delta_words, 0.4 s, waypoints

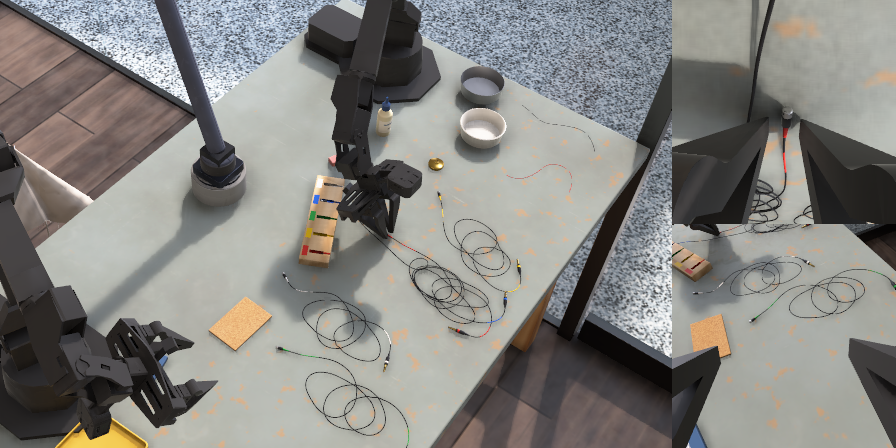R -127 1138 690, 64 62 46, 54 7 -84, 66. L 164 1323 1092, 39 88 -28, 60 -2 80, 16. Camera 1338, 4 77 64, 100 -5 0

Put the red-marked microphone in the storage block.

R right 0 tipaway 0 L left 1 near 1 tipaway 0 close 6
